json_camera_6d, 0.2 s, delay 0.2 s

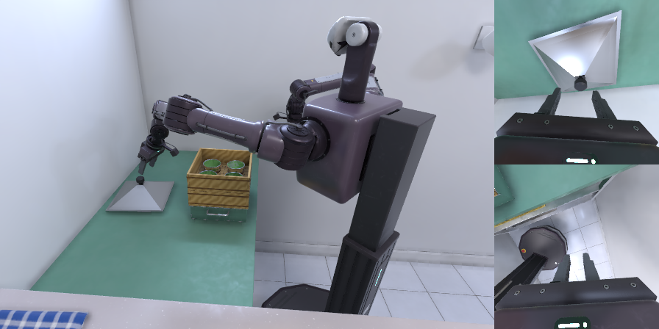R 210 -78 1312, -4 88 48, 31 -44 84, 24. L -419 12 1138, -44 72 54, -33 44 -84, 60. Base. Camera 715, 3 -88 -47
{"right": {"position": [0.210, -0.078, 1.312], "rotation": [-0.950, -0.180, 0.254, 0.309, -0.443, 0.842], "gripper": 0.024}, "left": {"position": [-0.419, 0.012, 1.138], "rotation": [0.837, 0.546, -0.042, -0.326, 0.435, -0.839], "gripper": 0.060}, "base": [0.000, 0.000, 0.000]}

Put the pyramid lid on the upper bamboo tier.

{"right": {"position": [0.210, -0.078, 1.312], "rotation": [-0.950, -0.181, 0.253, 0.309, -0.441, 0.843], "gripper": 0.024}, "left": {"position": [-0.459, 0.026, 1.147], "rotation": [0.825, 0.560, -0.071, -0.362, 0.428, -0.828], "gripper": 0.060}, "base": [0.000, 0.000, 0.000]}
